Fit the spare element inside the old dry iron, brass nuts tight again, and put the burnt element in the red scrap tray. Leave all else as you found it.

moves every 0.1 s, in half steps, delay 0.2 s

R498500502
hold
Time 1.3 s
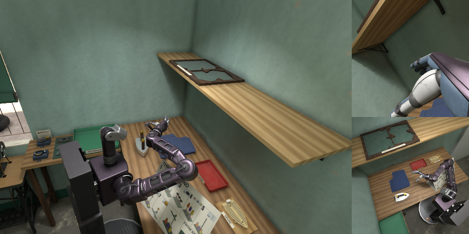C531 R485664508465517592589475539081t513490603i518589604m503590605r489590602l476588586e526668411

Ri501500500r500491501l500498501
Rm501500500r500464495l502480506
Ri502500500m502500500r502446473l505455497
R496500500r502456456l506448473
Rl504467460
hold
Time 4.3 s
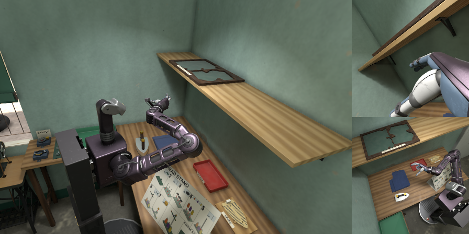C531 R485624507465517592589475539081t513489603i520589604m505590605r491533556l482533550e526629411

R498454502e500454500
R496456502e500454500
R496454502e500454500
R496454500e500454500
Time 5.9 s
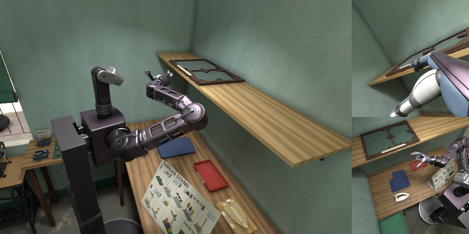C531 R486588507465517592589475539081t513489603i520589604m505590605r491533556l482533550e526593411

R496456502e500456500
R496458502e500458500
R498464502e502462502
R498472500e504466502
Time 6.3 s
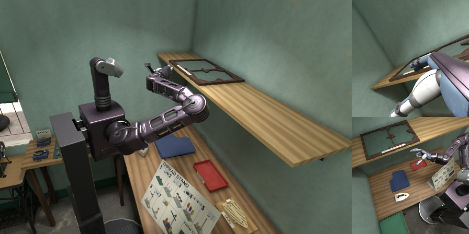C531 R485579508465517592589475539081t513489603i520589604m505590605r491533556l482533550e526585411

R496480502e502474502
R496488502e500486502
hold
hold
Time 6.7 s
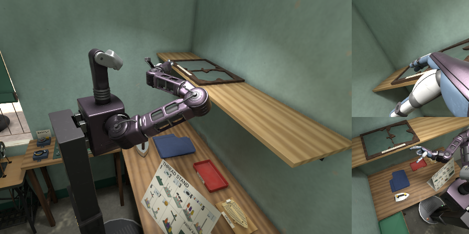C531 R485575507465517592589475539081t513489603i520589604m505590605r491533556l482533550e526579411

hold
B500502502
B502507510
B504516522
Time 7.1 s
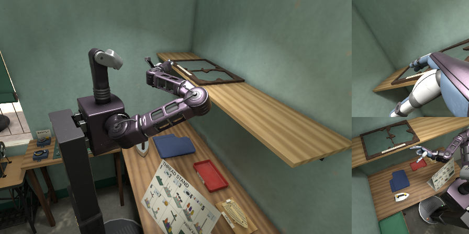C531 R485575508465517592589475539081t513489603i520589604m505590605r491533556l482533550e526579412

B506525534
B507533545
B508540555
B509547564
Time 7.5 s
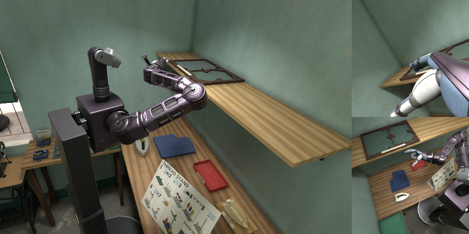C531 R473575522456517588585475547081t513489603i520589604m505590605r491533556l482533550e522579432

B510552571
B510554574
B510556577
B510557579
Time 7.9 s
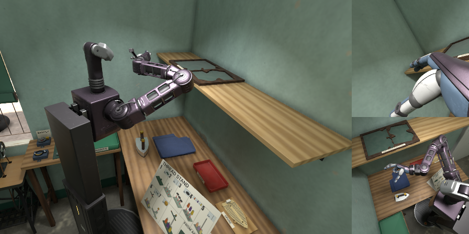C531 R442575551439517577573475563081t513489603i520589604m505590605r491533556l482533550e509579471

B510555575
B510553572
B509549567
B508543560
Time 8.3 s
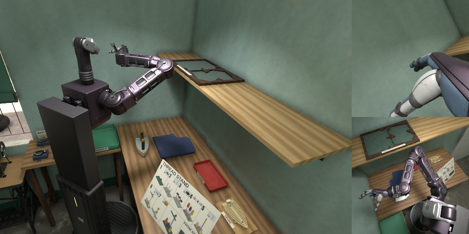C531 R401575574423517561557475578081t513489603i520589604m505590605r491533556l482533550e485579511

B508536551
B507529540
B505520528
B503512517
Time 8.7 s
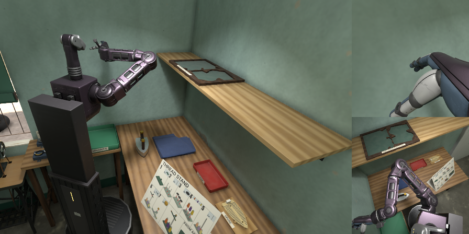C531 R369575584414518549544475586081t513489603i520589604m505590605r491533556l482533550e463579535

hold
hold
hold
hold
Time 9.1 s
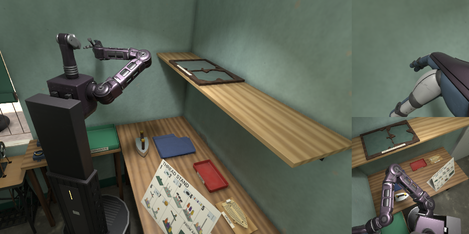C531 R364575585413517546541475588081t513489603i520589604m505590605r491533556l482533550e459579539

hold
hold
hold
hold
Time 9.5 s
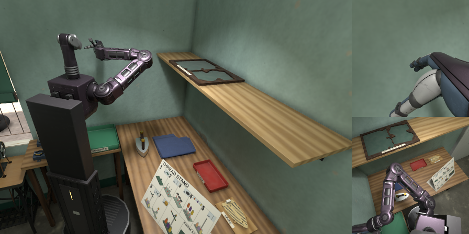C531 R365575585413517546541475588081t513489603i520589604m505590605r491533556l482533550e459579540

hold
hold
hold
hold
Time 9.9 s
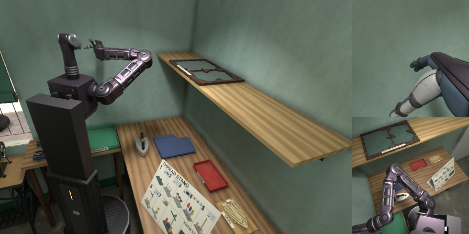C531 R365575585413517546541475588081t513489603i520589604m505590605r491533556l482533550e459579539

R496508500494498503500
R496524502483496506500
R497544506469492514500e510514501
R497562508454488522500e514518498
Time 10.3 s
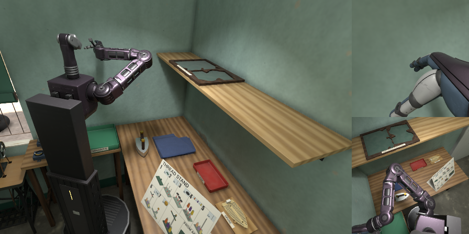C531 R365577585412518544541480589081t513489603i520589604m505590605r491533556l482533550e459580540

R497580506437488530500e518526500
R496594500420488540500e520534502
R495602495405488549500e526538499
R496604486394492561500e528544497
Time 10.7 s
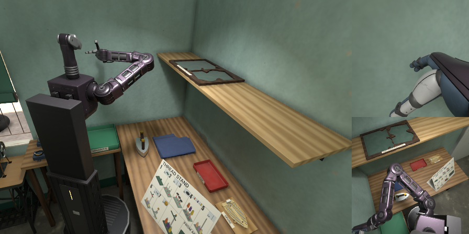C531 R364592586406514530533525591081t513489603i520589604m505590605r491533556l482533550e462585540

R499598478382498572500e530550495
R503588475371506582500e531558492
R508574481359516589500e531558488
R515562492352526596500e528558485
